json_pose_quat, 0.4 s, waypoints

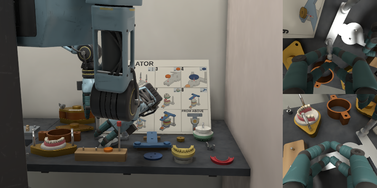R 312 96 40, -25 71 -66, 94 34 0, 0, tips 19 -5 131, 19 8 131, -19 7 129, -19 -6 129. L 365 200 92, 0 0 -100, -53 -85 1, 8, tips 19 12 130, 19 -12 130, -19 -6 130, -19 4 130. Base. Camera -428 -743 398, 73 65 -19, 66 -75 -1
{"right": {"position": [0.312, 0.096, 0.040], "rotation": [0.336, -0.526, -0.745, -0.236], "gripper": 0.000, "thumb": [0.019, -0.005, 0.131], "index": [0.019, 0.008, 0.131], "middle": [-0.019, 0.007, 0.129], "ring": [-0.019, -0.006, 0.129]}, "left": {"position": [0.365, 0.200, 0.092], "rotation": [0.003, 0.961, -0.276, -0.001], "gripper": 0.008, "thumb": [0.019, 0.012, 0.130], "index": [0.019, -0.012, 0.130], "middle": [-0.019, -0.006, 0.130], "ring": [-0.019, 0.004, 0.130]}, "base": [0.000, 0.000, 0.000]}

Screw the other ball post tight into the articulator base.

{"right": {"position": [0.311, 0.095, 0.034], "rotation": [0.337, -0.527, -0.745, -0.233], "thumb": [0.019, -0.004, 0.130], "index": [0.019, 0.004, 0.129], "middle": [-0.019, 0.005, 0.128]}, "left": {"position": [0.382, 0.208, 0.092], "rotation": [0.002, 0.695, -0.719, -0.001], "gripper": 0.000, "thumb": [0.019, -0.001, 0.125], "index": [0.019, 0.008, 0.120], "middle": [-0.019, 0.014, 0.119], "ring": [-0.019, -0.016, 0.118]}}
